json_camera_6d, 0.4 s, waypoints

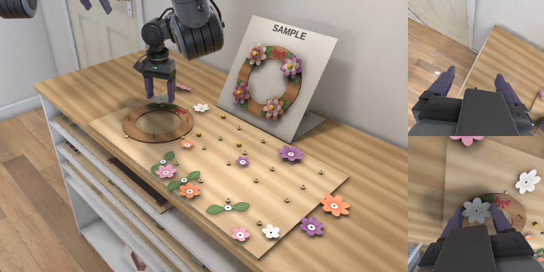R -139 -129 1167, 0 83 56, 93 21 -30, 66. L -410 -497 1402, 22 51 83, 87 28 -40, 94. Base. Camera 612, 0 -82 -57
{"right": {"position": [-0.139, -0.129, 1.167], "rotation": [0.362, -0.524, 0.771, 0.932, 0.205, -0.298], "gripper": 0.066}, "left": {"position": [-0.410, -0.497, 1.402], "rotation": [0.440, -0.813, 0.382, 0.870, 0.281, -0.404], "gripper": 0.094}, "base": [0.000, 0.000, 0.000]}

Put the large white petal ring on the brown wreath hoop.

{"right": {"position": [-0.139, -0.121, 1.173], "rotation": [0.361, -0.524, 0.771, 0.932, 0.205, -0.298], "gripper": 0.063}, "left": {"position": [-0.411, -0.497, 1.402], "rotation": [0.441, -0.812, 0.382, 0.870, 0.282, -0.404], "gripper": 0.094}, "base": [0.000, 0.000, 0.000]}
